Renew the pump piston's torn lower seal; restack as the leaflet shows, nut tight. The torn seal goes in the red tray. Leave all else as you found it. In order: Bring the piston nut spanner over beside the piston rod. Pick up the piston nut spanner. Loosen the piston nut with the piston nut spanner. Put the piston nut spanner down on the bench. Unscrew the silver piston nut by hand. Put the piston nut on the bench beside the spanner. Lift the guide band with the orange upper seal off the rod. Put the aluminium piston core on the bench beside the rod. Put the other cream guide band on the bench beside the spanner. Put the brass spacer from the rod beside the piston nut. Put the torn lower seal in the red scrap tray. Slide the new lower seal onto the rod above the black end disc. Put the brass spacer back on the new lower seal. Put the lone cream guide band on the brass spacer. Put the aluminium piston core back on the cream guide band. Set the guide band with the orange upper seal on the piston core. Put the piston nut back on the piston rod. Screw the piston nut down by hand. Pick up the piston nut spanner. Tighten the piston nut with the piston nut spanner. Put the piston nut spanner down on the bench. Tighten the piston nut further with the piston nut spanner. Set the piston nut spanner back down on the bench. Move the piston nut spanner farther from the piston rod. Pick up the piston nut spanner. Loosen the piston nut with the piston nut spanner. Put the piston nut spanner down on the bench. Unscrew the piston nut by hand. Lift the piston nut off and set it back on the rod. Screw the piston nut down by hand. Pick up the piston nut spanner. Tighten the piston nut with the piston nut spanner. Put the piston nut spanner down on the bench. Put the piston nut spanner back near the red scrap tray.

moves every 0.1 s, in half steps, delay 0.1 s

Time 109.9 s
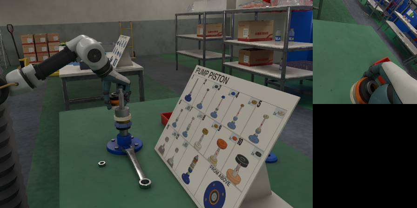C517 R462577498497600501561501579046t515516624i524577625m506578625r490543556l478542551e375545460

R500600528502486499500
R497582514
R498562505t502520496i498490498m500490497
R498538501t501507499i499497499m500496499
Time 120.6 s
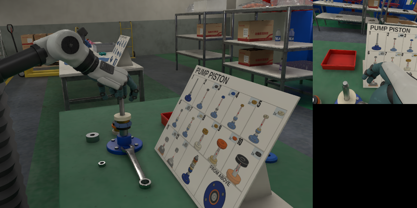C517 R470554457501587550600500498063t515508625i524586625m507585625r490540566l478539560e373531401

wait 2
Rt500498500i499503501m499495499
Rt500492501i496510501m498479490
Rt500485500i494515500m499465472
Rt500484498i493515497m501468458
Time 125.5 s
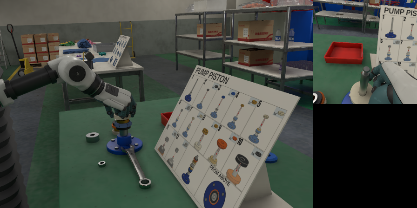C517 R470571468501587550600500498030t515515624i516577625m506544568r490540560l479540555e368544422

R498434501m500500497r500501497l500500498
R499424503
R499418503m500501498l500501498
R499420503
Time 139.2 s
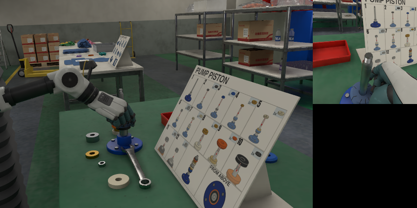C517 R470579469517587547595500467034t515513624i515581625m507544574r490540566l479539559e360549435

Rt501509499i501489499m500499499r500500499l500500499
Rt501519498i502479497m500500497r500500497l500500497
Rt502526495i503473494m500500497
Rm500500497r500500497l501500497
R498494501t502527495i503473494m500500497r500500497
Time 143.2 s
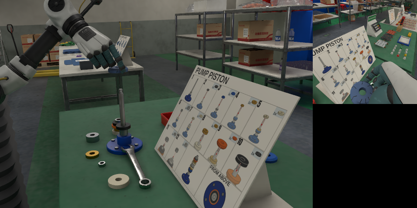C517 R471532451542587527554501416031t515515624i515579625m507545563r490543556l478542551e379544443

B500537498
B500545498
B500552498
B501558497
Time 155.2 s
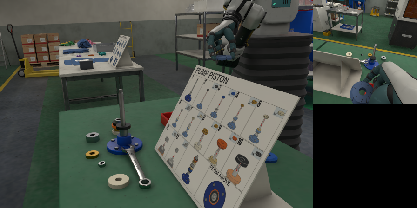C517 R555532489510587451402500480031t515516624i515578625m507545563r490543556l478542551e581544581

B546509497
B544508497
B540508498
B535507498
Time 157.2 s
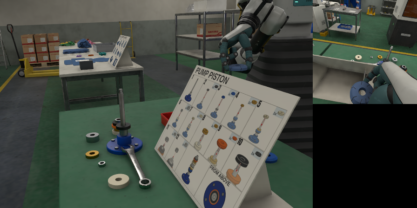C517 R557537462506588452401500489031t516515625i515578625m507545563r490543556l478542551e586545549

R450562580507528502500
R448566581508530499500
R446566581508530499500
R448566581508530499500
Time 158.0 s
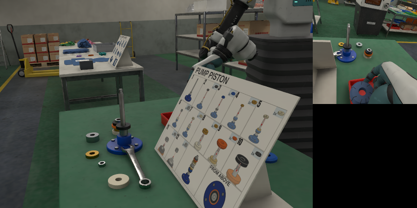C517 R535564494489592463404500528031t516515624i515578625m507545563r490543556l478542551e563539581

R454558569507528497500
R467544552506520498500
R479528534504512500500
R491512514503506501500
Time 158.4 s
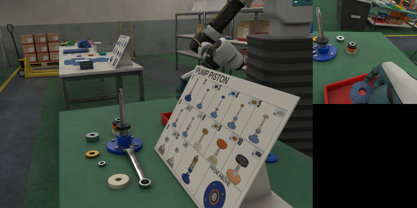C517 R527575506485594469410500543031t516515624i515578625m507545563r490543556l478542551e554531590

hold
hold
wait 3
R503498497
hold
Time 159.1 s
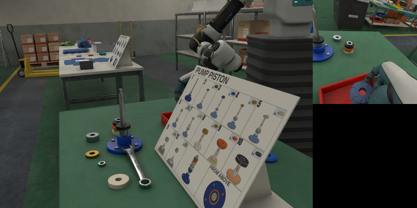C517 R525576508484594470411500545031t516515624i515578625m507545563r490543556l478542551e554530591

hold
hold
R504506499
R504518499t500526494
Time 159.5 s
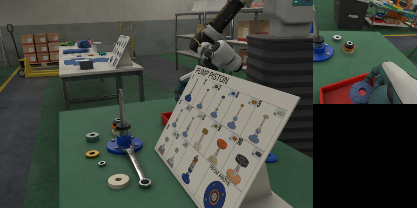C517 R526576507484594470411500545031t516515624i515578625m507545563r490543556l478542551e554531591

R503540501
R501556502
R503568501
R503568501
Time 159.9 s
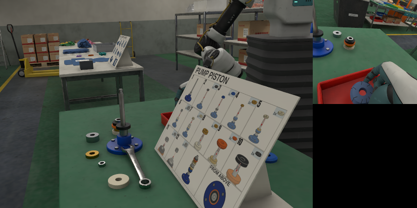C517 R526586508484594470411500545031t514515624i515578625m507545563r490543556l478542551e561536591

R503558501
R503544501t502520497i502479496
R502526499t501507499i501493499
R502512499t500499500i500501500
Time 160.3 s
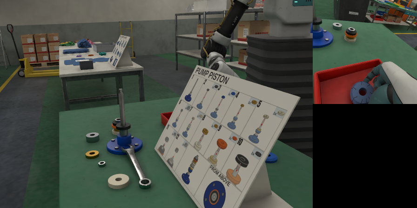C517 R526596508484594470411500545031t515515624i515578625m507545563r490543556l478542551e567539590

R502502499t500497500i500503500
Rt500495500i500505500
Rt500490500i500510500m500499505r500498504l501498503
Rt500493500i500506500m500499506r500499503l500499503
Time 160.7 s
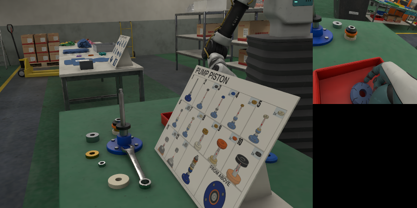C517 R526597508484594470411500545039t514510624i515583625m507545563r490543556l478542551e568540590

Rt501497500m500500506r500498506l501498505
Rm500500506r500499504l500499503
Rt500501500m500500505r500500504
R501492497r500500502l500500502
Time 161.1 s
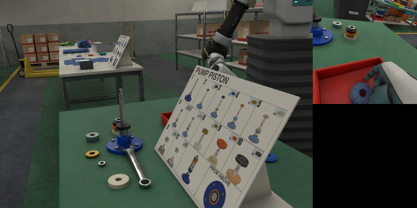C517 R526597508484594470411500545045t515505624i515588625m507544572r490541562l478540556e568540590

R502482499r500500502
R503464497r500500502
R507442495499498498500r500500502l501500502
R519430482501488497500r500499501
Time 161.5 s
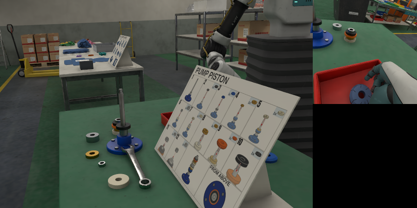C517 R526593508484594469411500545045t515506624i515588625m507544574r490541565l478540558e566539591

R537434464503472497500r500499501
R561448442506456498500
R580464424507442497500
R591474413507436497500m500500501
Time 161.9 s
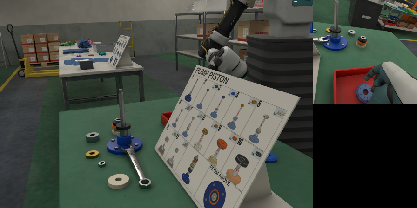C517 R536581498495595470402501520045t515506624i515588625m507544574r490540566l479539560e567540588

R592478410507432497500
R589482409508434499500
R586488406508434499500
R577500401509438501500
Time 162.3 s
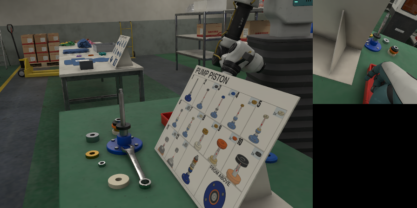C517 R552578483507597475402502481045t515506624i515588625m507544574r490540566l479539560e578546581

R571510395508442503500
R566520388507444506500
R563524387507446508500
R560524391506446509500
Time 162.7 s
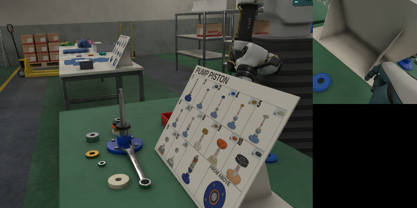C517 R568581460512598485419502441045t515506624i515588625m507544574r490540566l479539560e593549560

R558524396505448507500
R549520412502456506500
R535514437501470504500
R521508466501482504500
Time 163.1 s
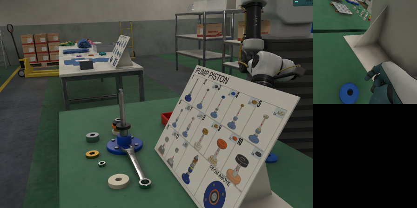C517 R577585444512599491439501421045t515506624i515588625m507544574r490540566l479539560e599546548

R508502488
hold
hold
hold
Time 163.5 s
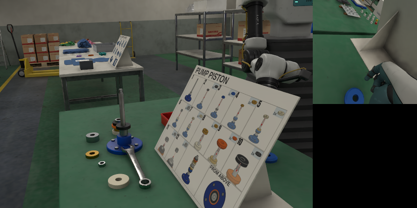C517 R578586441511599493443500418045t515506624i515588625m507544574r490540566l479539560e600545543

hold
R501496504
R500496504
hold
hold
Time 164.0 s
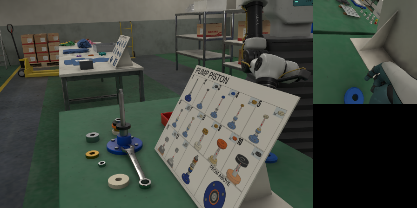C517 R578586441511599493443500418045t515506624i515588625m507544574r490540566l479539560e600545544

hold
R503506501
R503516501
R503534501
R502544499
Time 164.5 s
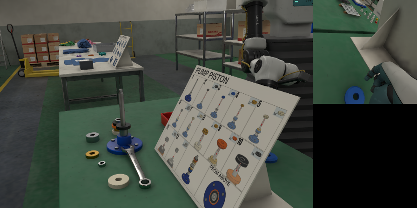C517 R578588441511599493443500418045t515506624i515588625m507544574r490540566l479539560e600545544

R502548499
R502538499
R503524501497500499500
R503512501
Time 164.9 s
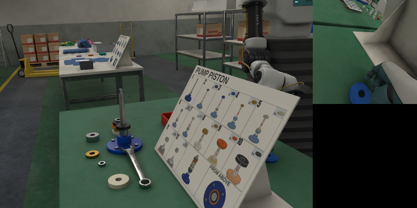C517 R578597441511599493443501418045t515506624i515588625m507544574r490540566l479539560e600545544

hold
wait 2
Rt500505500i500495500
hold
Ri500495500
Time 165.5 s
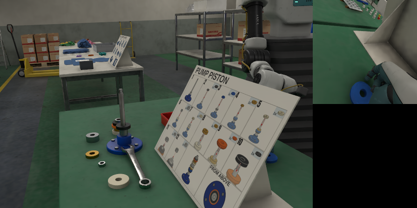C517 R578598441512599492443500418044t515506624i515587625m507544574r490540566l479539560e600545544

Rt500504500i500495500
Rt500504500i500495500
Rt500504500i500495500
Rt500504500i500495500
Rt500504500i500495500
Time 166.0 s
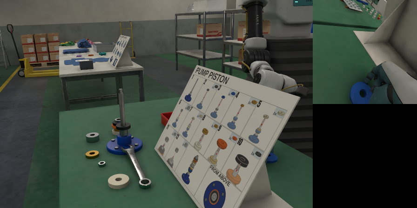C517 R578598441512599492443500418036t515510624i515579625m507544574r490540566l479539560e600545544

Rt500504500i500495500
R503500503t500502500i500498500
Rt501507500i501494499m500500498r500500498l500500499
Rt501511499i501490498m500500497r500500497l500500497
R503498501m500500497r500500497
R503494501t501511499i501490499m500500497r500500497l501500497
R503480501m500500497r500500497
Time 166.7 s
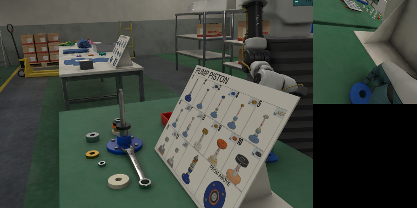C517 R578598441512599492443500418032t515512624i515576625m507544572r490540563l479540557e600545544

R503458501m500500497r500500497l501501498
R503448501m500500497r500500497l500500498
R501450502
R501466502m500500497r500501497l500500498
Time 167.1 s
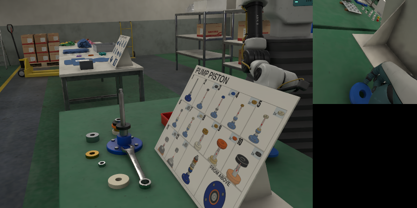C517 R578592441512599492443500418032t515513624i516576625m507544568r490540560l479540554e600545544

hold
Rm500500497l500501498
hold
Rm500501498r499501499l500501499
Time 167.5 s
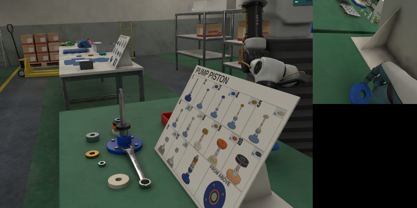C517 R578589441512599492443500418032t515513624i516576625m507544564r490541557l478541551e600545544

R501494502
R496490512500506500500
R491482527500512500500r500502499
R484470551501524502500
R475456572501534502500
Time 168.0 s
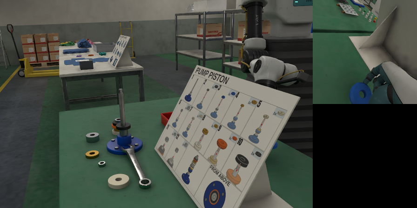C517 R577587443512599492440500420033t515513624i516576625m507545563r490542556l478541551e600546546

R468446590500542500500
R465444597500546500500
R466446595500546500500
R468450588500542500500
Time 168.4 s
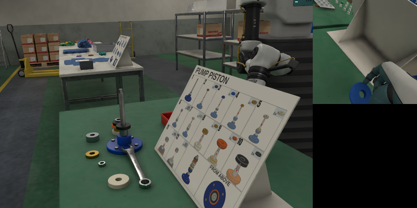C517 R571579458509599489422500438033t515513624i516576625m507545563r490543556l478541551e598549557

R476462565502532499500
R484474543503520501500
R495486519503510501500
hold
